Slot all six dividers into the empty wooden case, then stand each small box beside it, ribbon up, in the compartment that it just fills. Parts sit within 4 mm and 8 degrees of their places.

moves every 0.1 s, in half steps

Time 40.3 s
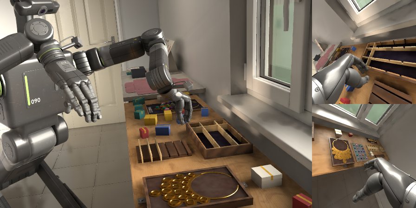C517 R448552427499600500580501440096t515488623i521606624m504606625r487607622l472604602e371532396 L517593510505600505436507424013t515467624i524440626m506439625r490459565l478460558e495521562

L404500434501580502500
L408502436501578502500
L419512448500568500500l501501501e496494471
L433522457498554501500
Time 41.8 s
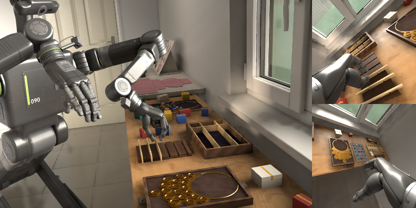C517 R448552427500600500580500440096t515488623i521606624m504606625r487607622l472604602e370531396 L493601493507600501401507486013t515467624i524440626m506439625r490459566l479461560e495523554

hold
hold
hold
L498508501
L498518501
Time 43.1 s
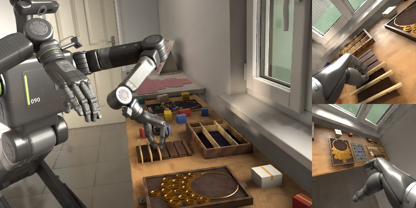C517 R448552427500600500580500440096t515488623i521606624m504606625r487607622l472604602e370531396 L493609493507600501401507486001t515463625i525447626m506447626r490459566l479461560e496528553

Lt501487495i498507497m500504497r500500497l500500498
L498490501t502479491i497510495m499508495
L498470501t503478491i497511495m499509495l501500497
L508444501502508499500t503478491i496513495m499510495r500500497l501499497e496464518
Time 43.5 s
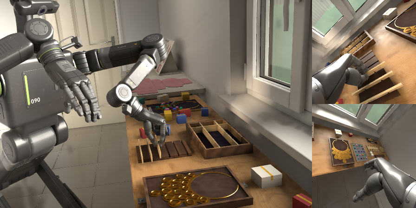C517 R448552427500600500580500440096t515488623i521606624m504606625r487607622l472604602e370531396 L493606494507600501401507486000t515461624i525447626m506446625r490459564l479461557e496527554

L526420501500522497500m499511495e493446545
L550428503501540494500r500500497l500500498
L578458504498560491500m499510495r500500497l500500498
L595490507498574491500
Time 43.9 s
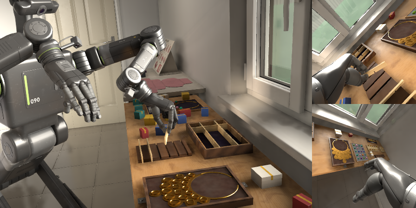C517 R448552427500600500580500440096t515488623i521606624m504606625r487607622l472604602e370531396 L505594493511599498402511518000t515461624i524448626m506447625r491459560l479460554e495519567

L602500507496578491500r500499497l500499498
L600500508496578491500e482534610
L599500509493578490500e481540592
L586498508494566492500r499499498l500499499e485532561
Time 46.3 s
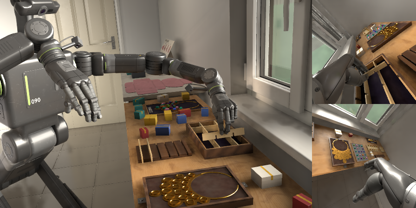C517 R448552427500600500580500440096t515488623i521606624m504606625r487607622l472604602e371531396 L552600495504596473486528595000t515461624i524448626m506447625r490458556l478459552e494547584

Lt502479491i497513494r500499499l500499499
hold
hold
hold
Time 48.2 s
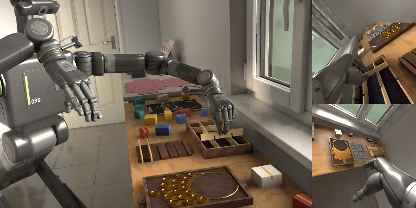C517 R448552428500600500580500440096t515488623i521606624m504606625r487607622l472604602e371531396 L551600495507595470482531593000t514461624i524448626m506447625r490457556l478458551e493547587

L496504498
L496504498
L498502501500502500500
L498502504500504500500
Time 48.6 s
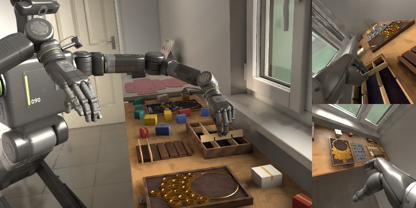C517 R448552427500600500580500440096t515488623i521606624m504606625r487607622l472604602e371531396 L551602495508595470483531594000t514461624i524448626m506447625r490457556l478458551e493547587

L496500505500504500500
L495498504500504500500
L496498501500500500500
L495498496500498500500
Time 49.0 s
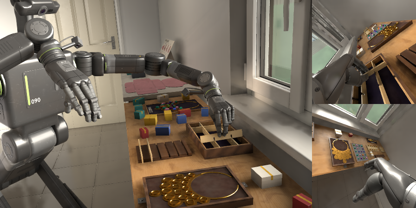C517 R448552427500600500580500440096t515488623i521606624m504606625r487607622l472604602e371531396 L550602495508595470484531594000t514461624i524448626m506447625r490457556l478458551e493548587

L495498494500496503500
L498498494499498506500t504478491
L499500498
L497500502501500504500
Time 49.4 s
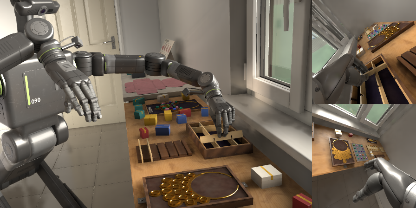C517 R448552428500600500580500440096t515488623i521606624m504606625r487607622l472604602e371531396 L550603495505595470483531593000t514461624i524448626m506447625r490457556l478458551e493548586

L497500502508500504500
L497500500515500504500
L498498494520500503500
L498498491521500502500
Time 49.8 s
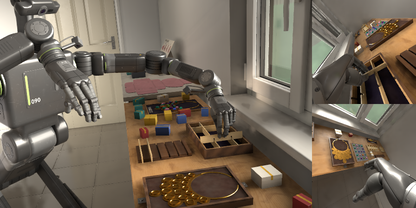C517 R448552427499600500580500440096t515488623i521606624m504606625r487607622l472604602e371531396 L551603494503598479482521596000t515461624i524448626m506447625r490457556l478458551e494546583

L499498488521500502500
L498498487518500501500
L497498490511500502500
L498498497
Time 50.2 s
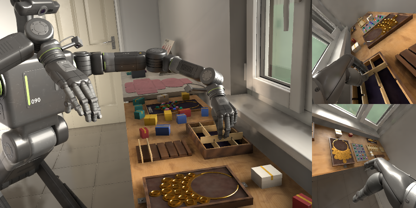C517 R448552428500600500580500440096t515488623i521606624m504606625r487607622l472604602e371531396 L551603493502599490481510598000t515461624i524448626m506447625r490457556l478458551e496542577

L498498501
L500498503
hold
hold
L497496502
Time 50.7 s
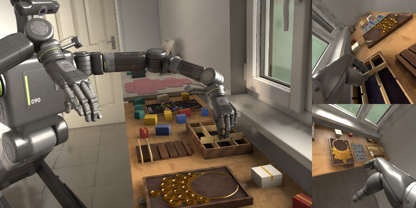C517 R448552427500600500580500440096t515488623i521606624m504606625r487607622l472604602e370531396 L551604493502599490482510598000t515461624i524448626m506447625r490457556l478458551e496543577

hold
hold
L498500501
L498502501
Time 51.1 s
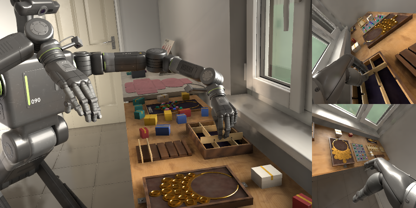C517 R448552427500600500580500440096t515488623i521606624m504606625r487607622l472604602e370531396 L551604493502599490482510598000t515461624i524448626m506447625r490457556l478458551e496543578

L498506501
L496504501
L497502500
L500500500
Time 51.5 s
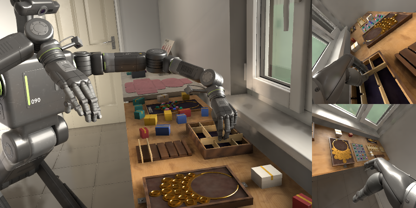C517 R448552427500600500580500440096t515488623i521606624m504606625r487607622l472604602e370531396 L551605493502599490481510598000t515461624i524448626m506447625r490457556l478458551e496543578

L501502502
L498504501
L498506501e501498494
L498510501
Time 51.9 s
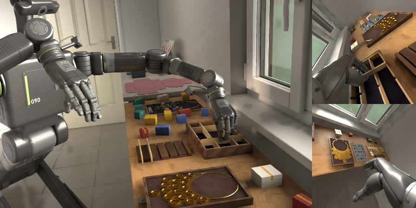C517 R448552427500600500580500440096t515488623i521606624m504606625r487607622l472604602e370531396 L551606493502599490482510598000t515461624i524448626m506447625r490457556l478458551e496544577

L498508501
L498506501
hold
hold
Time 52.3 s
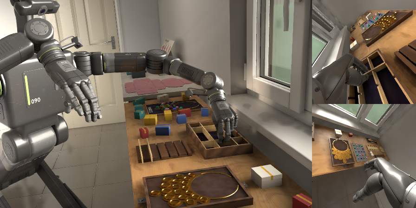C517 R448552427500600500580500440096t515488623i521606624m504606625r487607622l472604602e370531396 L551608494502599490481510598000t515461624i524448626m506447625r490457556l478458551e496544577

hold
Lt502489496i498506497m500505497
Lt500499500i500501500m500501500
Lt500501500i500499500m500499500
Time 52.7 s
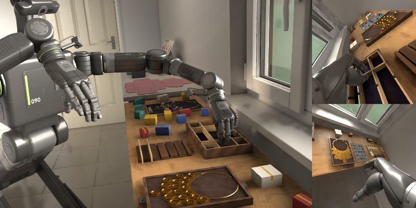C517 R448552427500600500580500440096t515488623i521606624m504606625r487607622l472604602e370531396 L551608494502599490481510598000t515462624i524447626m506446625r490457556l478458551e496544577

L497494500t500501500i500499500m500498500
L497492500t500502499i500498499m500498499
L497484500t500502500i500497500m500497500
L497462500t500505500i500492500m500495500r500501504l500502503
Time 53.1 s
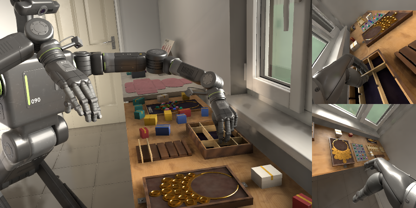C517 R448552427500600500580500440096t515488623i521606624m504606625r487607622l472604602e370531396 L551607493502599490481510598005t514464624i524445625m506444625r490457556l478458551e496544577

L490438500500504500500t501504500i500494500r500501503l500501503
L459430498500524500500t501502500r500502507l500501503
L420440497503548500500r500501504l501502505
L390464497503568500500i499500500l501501503e497488512
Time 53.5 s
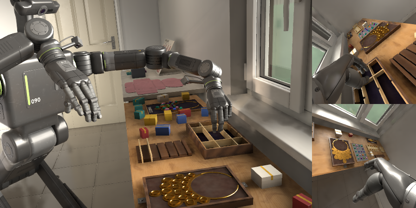C517 R448552428500600500580500440096t515488623i521606624m504606625r487607622l472604602e370531396 L543595493500600490498510600013t515468624i524439625m506440625r490459562l478460555e495539580

L374482494502578499500r500500502l500500503e499496506
L366496495500584500500r500500502l500500502e500504497
L366500495501584502500r500500502e504506485
L365500493503584500500r500500502e505504474
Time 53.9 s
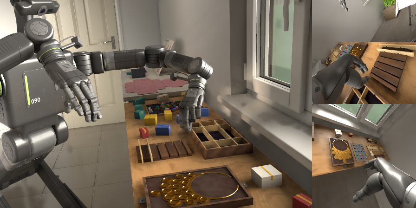C517 R448552427499600500580500440096t515488623i521606624m504606625r487607622l472604602e370531396 L521593493497600492545509589013t515467624i523439625m506440625r490459564l478460558e495539581

L365498493503584500500l501500501e507504465
L365500493503584500500e506502458
L368504493503582500500e507504450
L384514494500572500500e506508451
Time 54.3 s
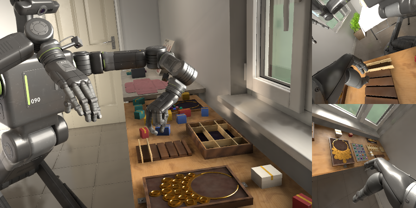C517 R448552427500600500580500440096t515488623i521606624m504606625r487607622l472604602e370531396 L491593491494600497590507543013t515467624i523439625m506440625r490459565l479460559e497539573

L408524496500556500500e504512455
L439528498501538502500r500501501
L464530499501520502500
L486524501500508500500
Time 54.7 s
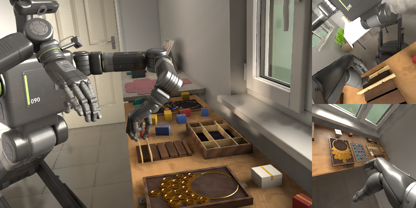C517 R448552427500600500580500440096t515488623i521606624m504606625r487607622l472604602e370531396 L478598491493600499598507516013t515467624i523439625m506440625r490460566l479460559e497542566

L494514502
L498506501
hold
hold
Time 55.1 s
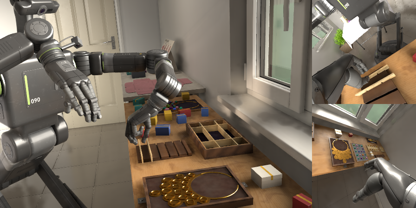C517 R448552427500600500580500440096t515488623i521606624m504606625r487607622l472604602e370531396 L477601491494600499599507514013t515467624i523439625m506440625r490460566l479460559e497543566

hold
L497506500
L494516499
L496526501
L497528500t500498500i500502500m501503500
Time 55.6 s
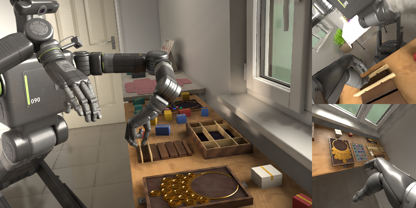C517 R448552427500600500580500440096t515488623i521606624m504606625r487607622l472604602e370531396 L476604491493600499599507514013t515467624i523439625m506440625r490460566l479460559e497544566

L500524500t500496500i500505500m501505500
L500516500t500496500m500505500
L498508501t500496500i500505500m500505500
Lt500496500i500505500m500505500
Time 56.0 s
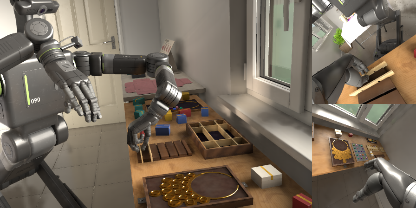C517 R448552427500600500580500440096t515488623i521606624m504606625r487607622l472604602e370531396 L476608491493600499599507514005t515464624i523444625m506444625r490460566l479460559e497547565

Lt500496500i500505500m500505500
Lt500496499i500502499m500502499r500500499
Lt501487495i499505497m499505496r500500497l500500498
Lt502479491i498508496m499508494
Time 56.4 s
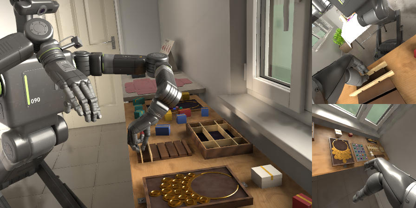C517 R448552427500600500580500440096t515488623i521606624m504606625r487607622l472604602e370531396 L476609491494600499599507514000t515462624i524447625m507447625r490460565l479460559e497547565

Lt502478490m499510494r500500497l501500497
L498498501t502479491i497510496m499511495r500500497
Lr500500497l501499498
Lt502480492r500500497l500500498
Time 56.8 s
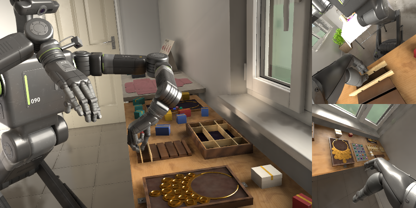C517 R448552427500600500580500440096t515488623i521606624m504606625r487607622l472604602e370531396 L476609491494600499599507514000t515460624i523447625m507447625r490460562l479460556e497547565

Lr500500497l500500498
hold
Lm499511494r500499497l500499498
L498488501
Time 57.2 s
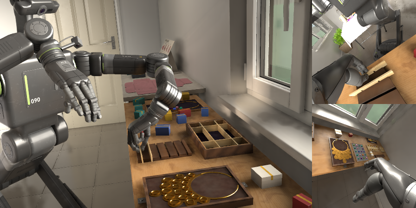C517 R448552427500600500580500440096t515488623i521606624m504606625r487607622l472604602e370531396 L476609491493600499599507514000t515461624i523447625m507447625r490460558l479460553e497547565

L498470501e503482500
L511444504500494500500r500499499l500499498e503470510
L533424508500480497500e500462527
L564430512501460494500e498466541
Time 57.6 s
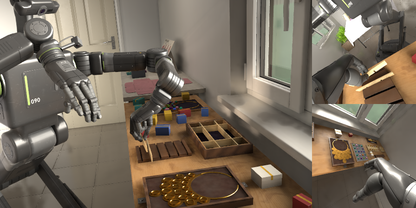C517 R448552427500600500580500440096t515488623i521606624m504606625r487607622l472604602e370531396 L481597491495600499597505523000t516461624i523447625m508447625r490459557l478458551e497541568

L596460518502440493500r499499499e495478554
L617490523504428492500e494490552
L627498523506424491500e492490546
L627498523507422492500e494490532
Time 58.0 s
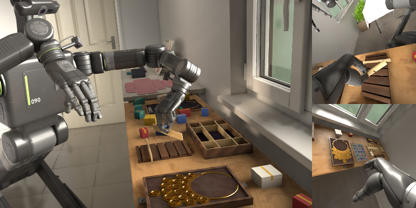C517 R448552427500600500580500440096t515488623i521606624m504606625r487607622l472604602e370531396 L505594496500600501574499567000t516461624i523447625m508447625r490458556l478458551e496538578

L625498521507422492500e495490521
L625498521510422493500
L627498520510422493500
L622500519511426494500
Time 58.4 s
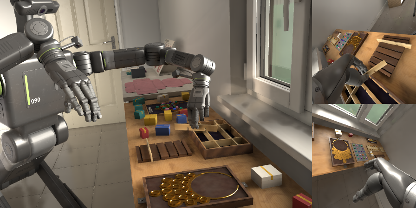C517 R448552427500600500580500440096t515488623i521606624m504606625r487607622l472604602e370531396 L532594500501600508527492596000t516461624i523447625m508447625r490458556l478458551e495536581

L613502518509432496500
L598504515508440497500e506494468
L572510509506456498500e505492466
L542514506506472498500e504500475
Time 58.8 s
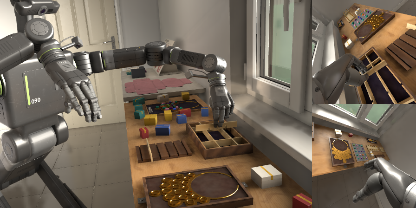C517 R448552427500600500580500440096t515488623i521606624m504606625r487607622l472604602e370531396 L550596504498599513490487599000t516461624i523447625m508447625r490458556l478458551e496535575

L517518502e502508486
L503518500
L497512500
L497506500
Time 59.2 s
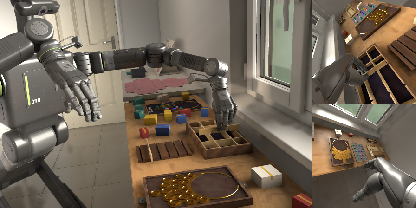C517 R448552427500600500580500440096t515488623i521606624m504606625r487607622l472604602e371531396 L551600504498599514487486598000t516461624i523447625m508447625r490458556l478458551e497537574

L497502500
L497502500
Lt503479491i499509496m497512493r500499500
hold
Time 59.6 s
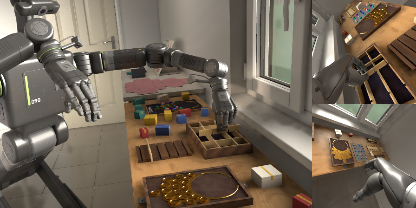C517 R448552427500600500580500440096t515488623i521606624m504606625r487607622l472604602e371531396 L551601504498599514487486598000t516461624i523447625m506448625r490458556l478458551e497537574

L497496500
Lm500510495
hold
hold
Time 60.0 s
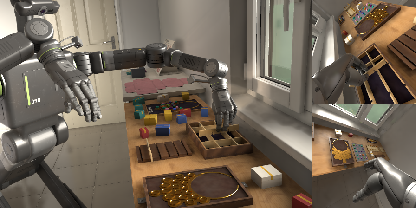C517 R448552427500600500580500440096t515488623i521606624m504606625r487607622l472604602e371531396 L551601504498599514487486598000t516461624i524447625m505448625r490457556l478458551e497537574

L497496500
L496496498
hold
L497496500t501479491
hold
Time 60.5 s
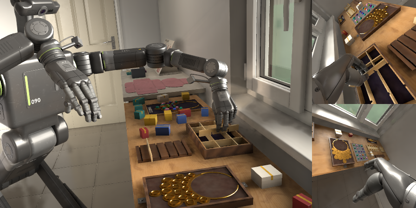C517 R448552427500600500580500440096t515488623i521606624m504606625r487607622l472604602e371531396 L551600503498599514487486598000t516461624i524447625m506448625r490457556l478458551e497537574

hold
L494496502496508498500
L491496502495516496500
L491498502
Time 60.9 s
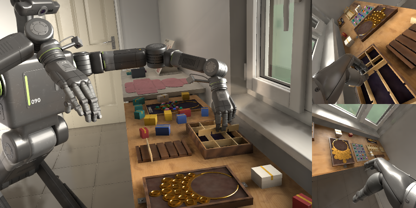C517 R448552427500600500580500440096t515488623i521606624m504606625r487607622l472604602e371531396 L551600504500599512492488599000t516461624i524447625m506448625r490457556l478458551e496537575

L494500499
L496502501500502497500
L496502501
L496502501500502497500
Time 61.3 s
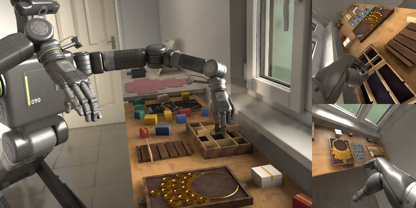C517 R448552427500600500580500440096t515488623i521606624m504606625r487607622l472604602e371531396 L550601504502599512494488599000t516461624i524447625m506448625r490457556l478458551e496538576

L496504501500500497500
L497504500500498497500
L499500496500496500500
L499498496500496500500
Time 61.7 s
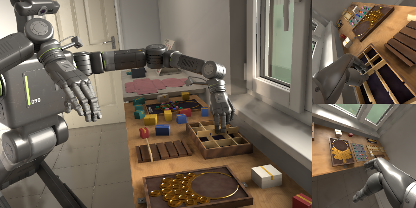C517 R448552427500600500580500440096t515488623i521606624m504606625r487607622l472604602e371531396 L550602504503599512493488599000t516461624i524447625m506448625r490457556l478458551e496538576

L499498496500496500500
L494498499
L494498502500502500500
L494498505500504503500
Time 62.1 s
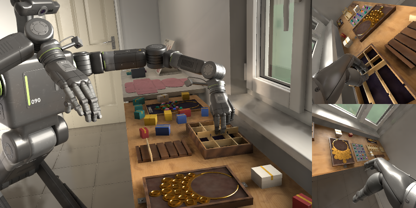C517 R448552427500600500580500440096t515488623i521606624m504606625r487607622l472604602e371531396 L550602503502599512492488599000t516461624i524447625m506448625r490457556l478458551e496538576

L496500505499504506500
L497500502499502506500
L498500497498500504500t500479491
L498500497493500500500
